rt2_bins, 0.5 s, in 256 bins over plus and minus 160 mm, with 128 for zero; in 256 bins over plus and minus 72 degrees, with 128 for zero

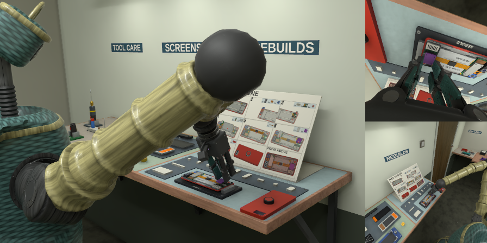R 592 -241 59, 42 2 -91, -7 100 0, 23. Camera -222 -1063 494, 61 76 -23, 77 -63 -4

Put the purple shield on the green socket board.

0 129 128 125 128 128 128 216
